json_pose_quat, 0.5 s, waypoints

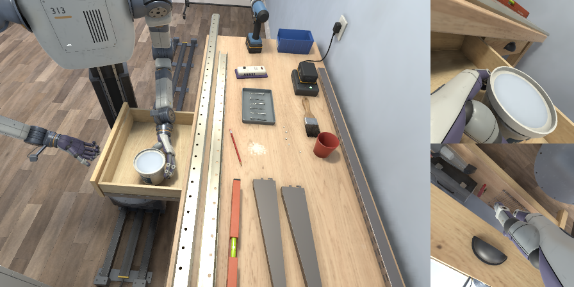R 184 -124 764, 32 89 32, 10 30 -95, 0, tips 64 95 80, 23 80 105, 5 84 111, -13 78 106, -32 69 91. L 364 97 777, 54 -75 -39, -81 -58 0, 96, tips 13 21 118, 21 -114 119, 4 -115 120, -12 -115 117, -27 -109 99. Base. Camera 945 122 1602, -59 23 -78, 32 95 4
{"right": {"position": [0.184, -0.124, 0.764], "rotation": [0.801, -0.575, 0.100, -0.137], "gripper": 0.000, "thumb": [0.064, 0.095, 0.080], "index": [0.023, 0.080, 0.105], "middle": [0.005, 0.084, 0.111], "ring": [-0.013, 0.078, 0.106], "little": [-0.032, 0.069, 0.091]}, "left": {"position": [0.364, 0.097, 0.777], "rotation": [0.252, 0.741, -0.382, 0.492], "gripper": 0.096, "thumb": [0.013, 0.021, 0.118], "index": [0.021, -0.114, 0.119], "middle": [0.004, -0.115, 0.120], "ring": [-0.012, -0.115, 0.117], "little": [-0.027, -0.109, 0.099]}, "base": [0.000, 0.000, 0.000]}

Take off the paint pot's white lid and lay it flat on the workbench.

{"right": {"position": [0.184, -0.123, 0.763], "rotation": [0.803, -0.572, 0.095, -0.136], "thumb": [0.064, 0.096, 0.079], "index": [0.023, 0.080, 0.104], "middle": [0.004, 0.084, 0.111]}, "left": {"position": [0.350, 0.118, 0.797], "rotation": [0.235, 0.754, -0.402, 0.463], "thumb": [0.014, 0.031, 0.112], "index": [0.021, -0.125, 0.111], "middle": [0.004, -0.126, 0.112], "ring": [-0.012, -0.124, 0.110], "little": [-0.029, -0.121, 0.088]}}
